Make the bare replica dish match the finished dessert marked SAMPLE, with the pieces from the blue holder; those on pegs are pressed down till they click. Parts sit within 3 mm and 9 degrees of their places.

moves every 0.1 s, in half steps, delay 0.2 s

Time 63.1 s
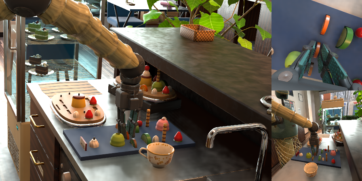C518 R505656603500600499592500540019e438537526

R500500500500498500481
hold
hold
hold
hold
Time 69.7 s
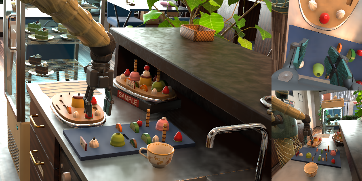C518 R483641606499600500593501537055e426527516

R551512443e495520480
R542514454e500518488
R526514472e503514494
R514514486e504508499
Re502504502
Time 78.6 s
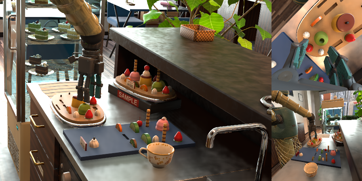C518 R471637635501600500555500583054e436522537

R563512429498526500500e488520459
R563516429500526498500e489520465
R561518429500526498500e492520469
R563518429498526500500e494520473
R563520429498524500500e497522476
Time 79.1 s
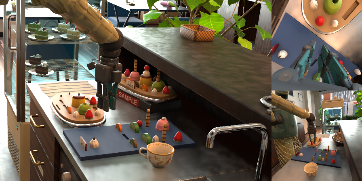C518 R489640614500600500575500566019e431528523

R563520429500524498500
R559520431500524498500
R554522438500522498500
R546524449498520498500e505522491
R533522463498514500500e505520493
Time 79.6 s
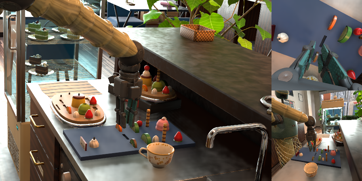C518 R505645596500600500587500549019e431533519

R519520479500508500500
R509514491
hold
hold
hold
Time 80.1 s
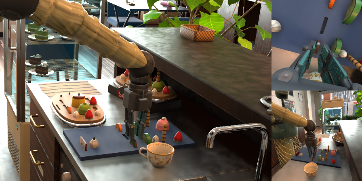C518 R511650588500600500591500541019e432537517

hold
hold
hold
R498498502
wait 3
R500512502
R500522502
R500526502
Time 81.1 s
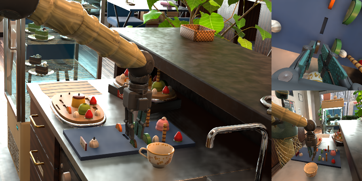C518 R511650588500600500591500541019e432537517

R498524500
R498518500
R500508500
R500502500
hold
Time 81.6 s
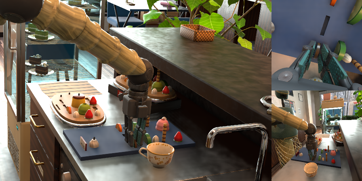C518 R511657588500600500591500541019e434539519

R498500502500500498481
hold
hold
hold
R500498500
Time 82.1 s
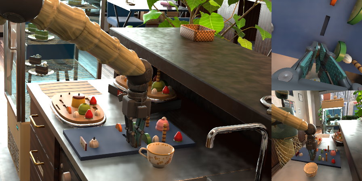C518 R511657589501600500591500541007e434539519

hold
R500490500
R498480502
R491470509
R480466519e492486497
R464464535500500502500e490482499
R447466554e491474505
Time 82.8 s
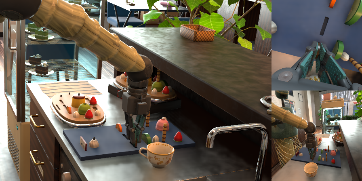C518 R510652590501600500591499541007e432536518

R436468565
R433472570502500502500
R431478570
R431482570e501476522
R429482570502502502500e503478524
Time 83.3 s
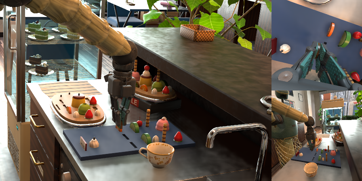C518 R494644605500600501591499541007e430527522

R429482570e504474528
R431482570502500502500e505474534
R431484570e505474538
R429488570503500504500e508474541
R429490570e510478545
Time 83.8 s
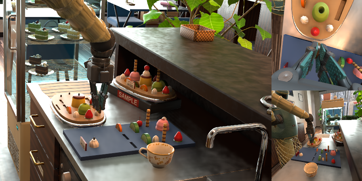C518 R475639625500600502592499540007e431520531

R431492572502500502500
R429498570
R433508568502500502500e516484558
R438520561e520494556
R452530549504500501500
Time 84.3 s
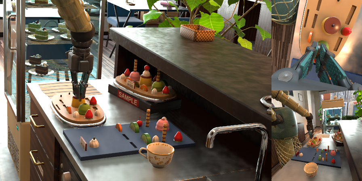C518 R458637642499600503592500540007e434514543

R466540535
R481542521
R491536509
R496522503
R498510500
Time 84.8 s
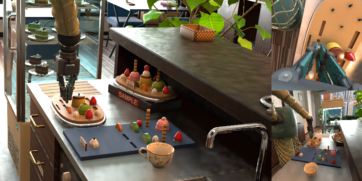C518 R446646654498600504592500540007e439514558

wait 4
R500500500
hold
hold
R500506500e504508499
R500510502e506510503
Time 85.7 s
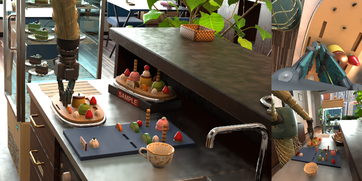C518 R446649654498600505592500540007e440515560

R500508502e505504503
R498504500e502500502
hold
R498502498
R500502498
